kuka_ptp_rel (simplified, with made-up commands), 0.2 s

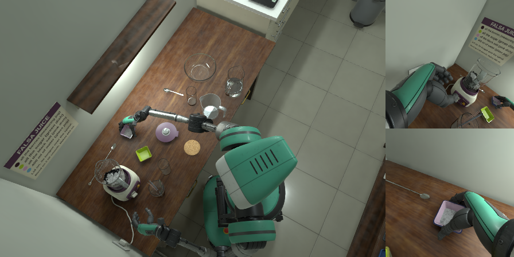R joints 50 33 -14 33 65 -42 -1, 667 -447 26, 21 46 -86, 90 -44 -1, 86, tips 15 -4 124, 21 96 126, 4 98 125, -12 98 121, -28 99 105. L joints 23 16 -10 127 30 -74 68, 527 78 304, 29 -79 -54, -94 -34 0, 38, tips 15 -20 124, 21 -73 126, 4 -74 126, -13 -74 122, -28 -76 110. Torso joints 268. Base. Camera 237 266 1794, 1 -37 -93, -100 6 -4

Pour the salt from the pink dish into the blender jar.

R: PTP_REL {A1 -0.03, A2 0.01, A3 0.00, A4 0.06, A5 -0.01, A6 -0.01, A7 0.04}
R: GRIP(81.7)
R: SET_index({index_x 0.5, index_y -1.3, index_z -0.1})
R: SET_middle({middle_x 0.0, middle_y -3.0, middle_z 0.0})
R: SET_ring({ring_x 0.0, ring_y -3.5, ring_z 0.0})
R: SET_little({little_x 0.0, little_y 1.6, little_z -1.0})
